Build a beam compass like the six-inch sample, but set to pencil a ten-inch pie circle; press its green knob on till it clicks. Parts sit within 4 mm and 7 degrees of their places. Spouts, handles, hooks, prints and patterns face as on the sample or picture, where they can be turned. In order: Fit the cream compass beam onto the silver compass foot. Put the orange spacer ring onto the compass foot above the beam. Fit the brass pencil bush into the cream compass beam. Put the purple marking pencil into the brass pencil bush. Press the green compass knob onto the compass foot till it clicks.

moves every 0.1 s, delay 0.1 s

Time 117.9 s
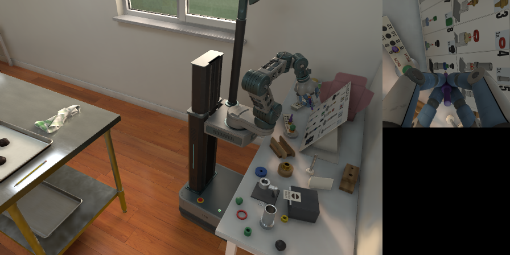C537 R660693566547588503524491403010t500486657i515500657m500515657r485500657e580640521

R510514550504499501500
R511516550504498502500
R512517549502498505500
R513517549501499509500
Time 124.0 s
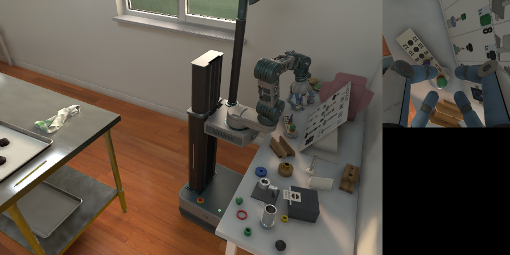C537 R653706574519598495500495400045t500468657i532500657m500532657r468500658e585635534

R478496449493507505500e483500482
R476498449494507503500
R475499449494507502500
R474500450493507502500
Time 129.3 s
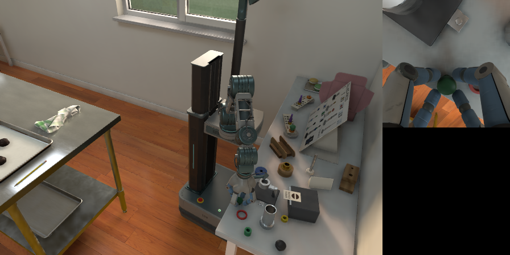C537 R556745448500600500440500420032t500476657i525500657m500527657r475500658e554638506

Rt500505500i495500500m500496500r505500500
Rt500501500i500500499m500499501r501500500
Rt500511494i483500491m500484492r518500491
Rt500521487i467500479m500468480r534500479
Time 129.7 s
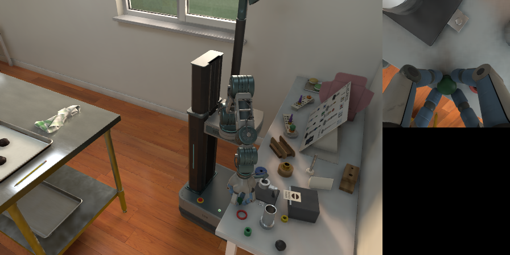C537 R556745448500600500440500420028t500478658i524500658m500525658r476500658e554638506

Rt500529481i457500468m500457468r544500467
Ri458500470m500459470r542500468
Rt500526483m500459470
Ri459500470
Rt500526484
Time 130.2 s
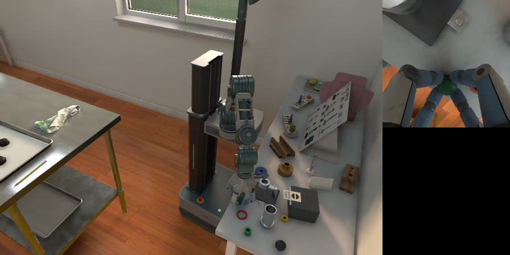C537 R556745448500600500440500420024t500481656i521500656m500523657r479500657e554638506

R500498500
R502492502
R506484506498500500500e499493515
R514474516496499501500e501486531
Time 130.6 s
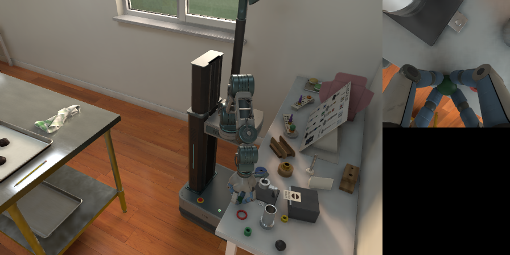C537 R556743448500600500440500420024t500481656i521500656m500523657r479500657e554637507

R520466525494498501500
R527464531491498501500
R530465534490498501500
R532466536488498501500
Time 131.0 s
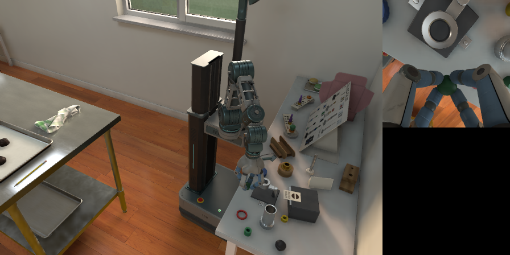C537 R568727460498599486442488420024t500481656i521500656m500523657r479500657e555629532

R534469537488498501500
R536472538489497500500
R537475538492497499500e474512536
R537477539499497498500i459501470m500458469r542501468e477512516
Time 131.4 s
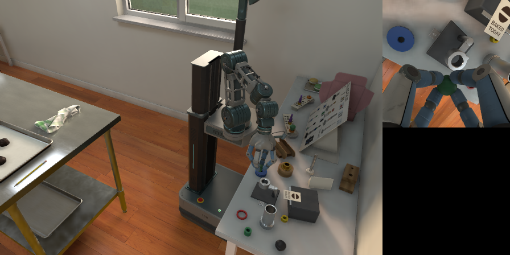C537 R583715476499595469445474421024t500481656i521500656m500523657r479500657e548632554

R538479539505497498500
R540482539509497498500
R540484540511497498500
R539486540510496498500
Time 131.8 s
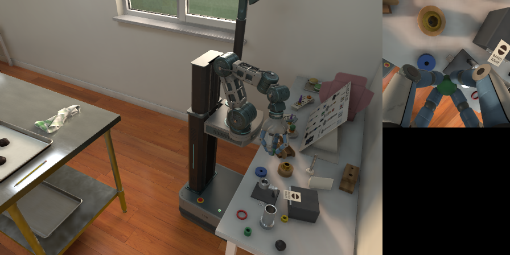C537 R599707493504598479448484416024t500481656i521500656m500523657r479500657e544635554

R539487542508496497500
R538489544505496496500
R537490545503496496500e498508476
R536492546502497495500e502509465
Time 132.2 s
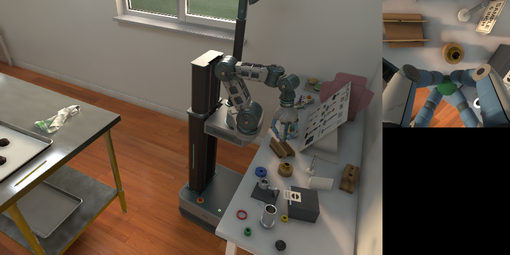C537 R616702511510598486452492413024t500481656i521500656m500523657r479500657e543639546

R535493547502497495500e510508456
R533494549502496495500t500525485i459501470m500458468r542501468
R531495549502496495500i459501470r542501468
R530496550503497495500i459501470r542501468
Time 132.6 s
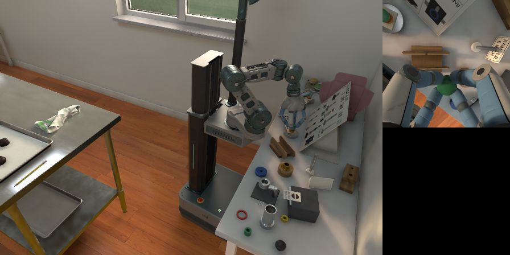C537 R629700528517598488456497410024t500481656i521500656m500523657r479500657e548641531

R529497551503497495500i459501470r542501468
R527498551503496496500i459501471r542501468
R526500552504496497500i459501471r542501468
R525500553504496497500i459501471r542501468
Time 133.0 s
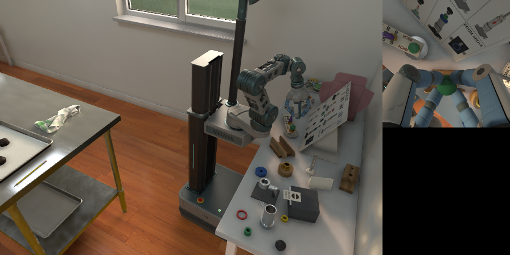C537 R643699553524597494460504408024t500481656i521500656m500523657r479500657e571639520

R523501553504497498500i459501471r542501468
R521502553504497498500i459502471r542501468
R521503553503497498500i459502471r542502468
R520503554503497498500i459502471r542502468
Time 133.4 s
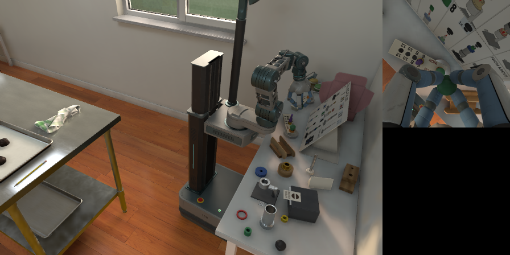C537 R653700576527596499464509407024t500481656i521500656m500523657r479500657e586637528

R519504554503497497500i459502471r542502468
R519506554504497494500i459502471r542502468
R519507553504497492500i459502471r542502468
R519508553505497491500i459502471r542502468
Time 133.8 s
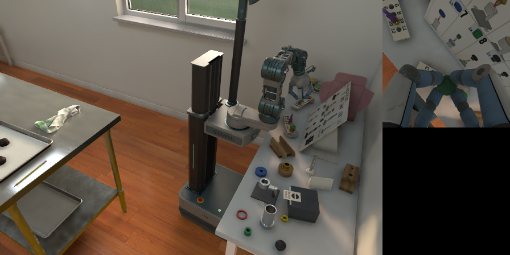C537 R662703599533594504469515406024t500481656i521500656m500523657r479500657e598633541

R520509552505497490500i459502471r542502468
R521511551506497490500i459502471r542502468
R523513550506497491500i459502471r542502468
R526516549505498496500i459502471r542502468
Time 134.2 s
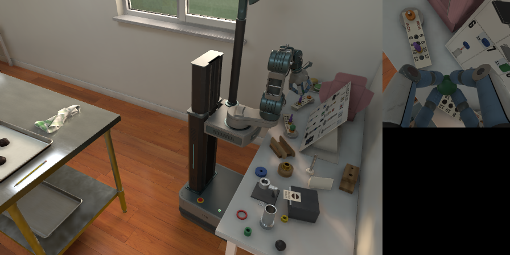C537 R671707622545589512475525406024t500481656i521500656m500523657r479500657e606630557

R529517547502498501500t500524486i459502471r542502468
R531519545499499509500i459502471r542502468
R533520542496499514500i460502471r542502468
R535521539495500517500i460502471r542502468
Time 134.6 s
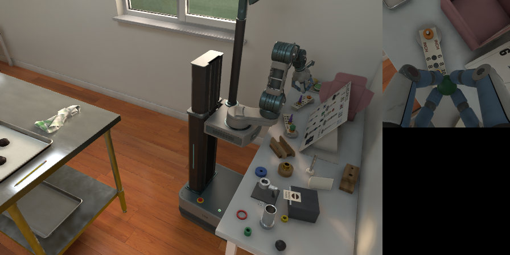C537 R682714639537592512474523406024t500481656i521500656m500523656r479500657e614629575

R536523536494500519500i460502471r542502468
R536524532494500518500i460502471m500458468r542502468
R534524529495500516500i460502471m500458467r542502467
R526519522497501512500i460502471r542502467
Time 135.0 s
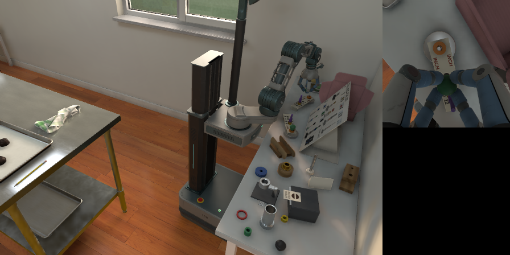C537 R698725656508600502470504405024t500481656i521500656m500523656r479500657e641642607

R518512514498501508500i460502471r542502467
R509505506i460502471r542502468
Ri460502471r542502468
Ri460502471r542502467
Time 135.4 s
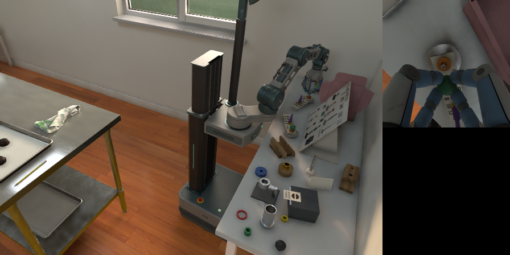C537 R702729659500600500469500405024t500480656i521500656m500523656r479500657e648649613

Ri460502471r542502467
R501501501500500500500i460502471r542502467
R505502504i460502471r542502467
R508505508i460502471r542502467
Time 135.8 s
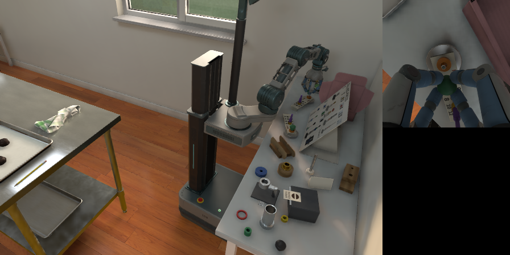C537 R703729660500600500469500405024t500480656i521500656m500523656r479500657e649650614

R508507509i460502471r542502467
R506509506i460503471r542502467
R503508503i460503471r542502467
R501508501i460503471m500457467r542502467
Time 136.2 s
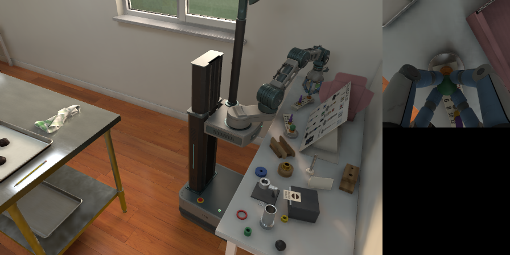C537 R706732663500600500469500405024t500480656i521500656m500523656r479500657e651653617

R500508500i460503471r542502467
R500507500i460503471r542502467
R500504500i460503471r542502467
Ri460503471r542503467
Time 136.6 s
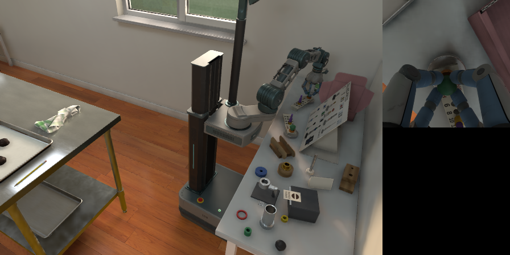C537 R706736663500600500469500405024t500480656i521500656m500523656r479500657e652654617

Ri460503471r542503467
Ri460503471m500457466r542503467
R501500500i460503471r542503467
R501503500i460503471r542503467
R500506500i460503471r542503467
R500509500i460503471r542503467
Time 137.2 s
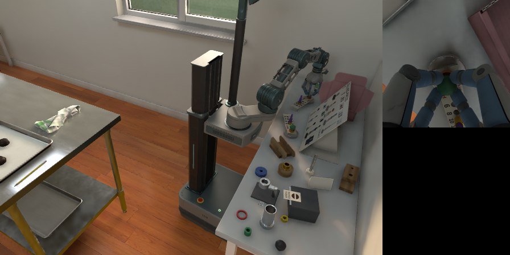C537 R706736663500600500469500405023t500480656i521500656m500523656r479500657e652654617

R500511500i460503471r542503467
R500513500t500527483i459500470m500460471r541500469
R501514500
R501514500
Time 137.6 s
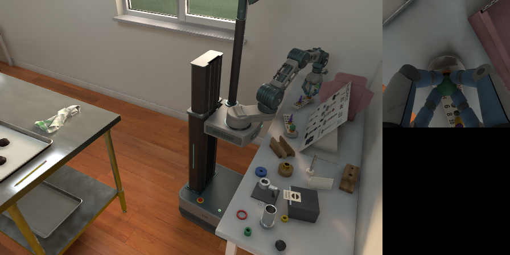C537 R706736663501600501469501405023t500481656i521500656m500523656r479500657e652654617

R501515500
hold
R501513500
R501510500
R501505500
R501501500
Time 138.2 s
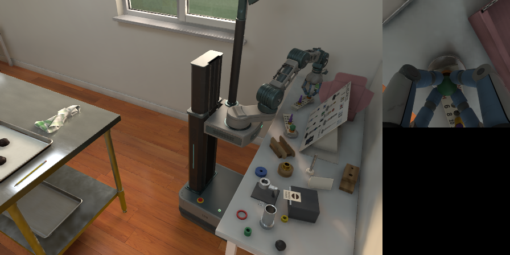C537 R706736663500600500469500405023t500481656i521500656m500523656r479500657e652654617

R501498500
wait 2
Rt500520488i467500479m500468480r533500479
Rt500507497i488500495m500488495r512500495
Rt500499500i501500500m500501500r499500500
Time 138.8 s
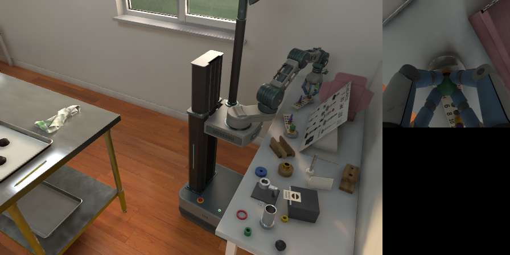C537 R706736663500600500469500405024t500480656i521500656m500523656r479500657e652654618

Rt500497500i503500500m500503500r497500500
Rt500496499i505500499m500505499r496500499
R500499499t500492500i507500500m500507500r493500499
hold
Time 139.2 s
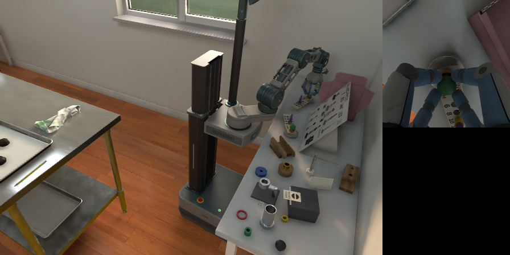C537 R706735663500600500469500405035t500475656i527500656m500529656r473500657e652654617

Rt500495502i504500501m500502501r496500501
R499499500t500498501
R500494500t500499501
R500488500
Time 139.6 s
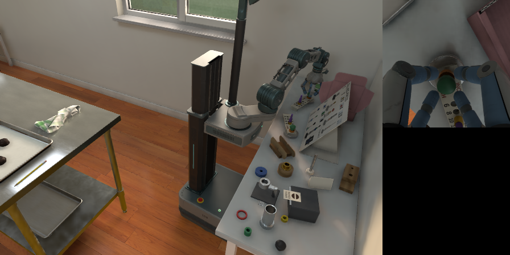C537 R706734663500600500469501405042t500470657i530500657m500531657r469500658e652654617

R499483499501500498500
R498480499503500495500
R496475498506500491500e482479478
R493473496508499488500
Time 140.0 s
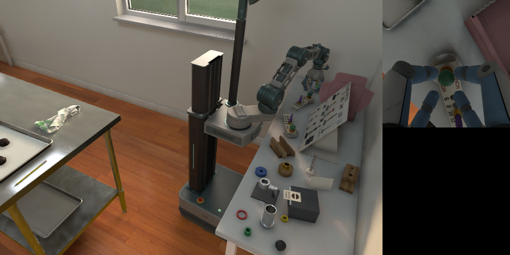C537 R706727663506600503469505405042t500470657i530500657m500531657r469500658e649650615

R490473493509500486500
R487476491509500486500
R484482490508500488500
R483488488507500489500
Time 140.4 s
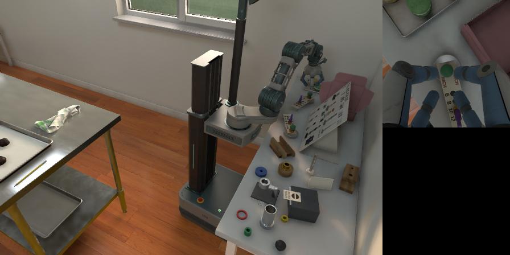C537 R701716660526595516472523407042t500470657i530500657m500531657r469500658e637639602

R486495490505500492500
R490498493503500495500
R495500497502500498500
hold
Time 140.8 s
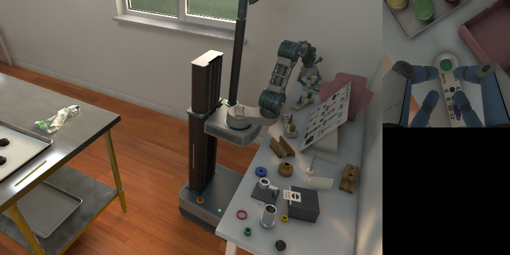C537 R696714657536590523475533409042t500470657i530500657m500531657r469500658e627633591

hold
hold
hold
hold
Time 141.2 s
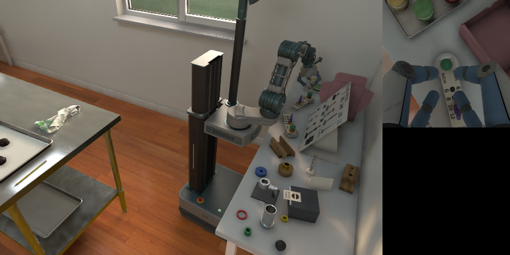C537 R696714657536591523475533409042t500470657i530500657m500531657r469500658e627633591

hold
hold
hold
hold
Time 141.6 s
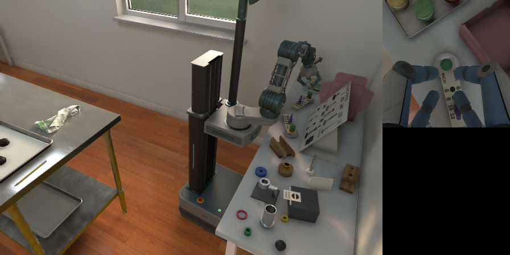C537 R696714657536591523475533409042t500470657i530500657m500531657r469500658e627633591

hold
hold
